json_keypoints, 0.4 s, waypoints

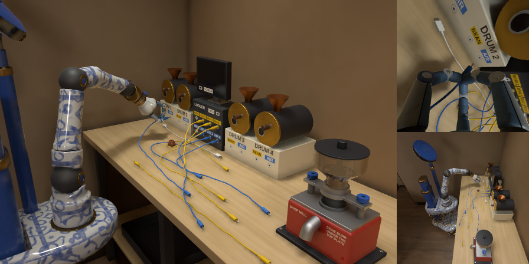R 579 256 90, 71 3 -70, 36 -88 32, 1, tips 0 -10 133, 5 3 130, -8 6 133. Base. Camera -171 -1165 599, 52 78 -34, 83 -56 -1
{"arm": {"points": [494.3, 252.2, 174.4, 575.6, 265.6, 86.5, 583.1, 247.1, 93.2], "thumb": [0.0, -9.9, 132.9], "index": [4.8, 2.7, 130.1], "middle": [-8.3, 5.8, 133.1]}, "base": [0.0, 0.0, 0.000]}

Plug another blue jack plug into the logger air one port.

{"arm": {"points": [510.8, 159.3, 193.2, 592.4, 170.7, 105.5, 599.2, 153.0, 111.8], "thumb": [0.0, -3.5, 128.1], "index": [0.8, 0.7, 127.1], "middle": [-0.3, 0.8, 127.1]}}
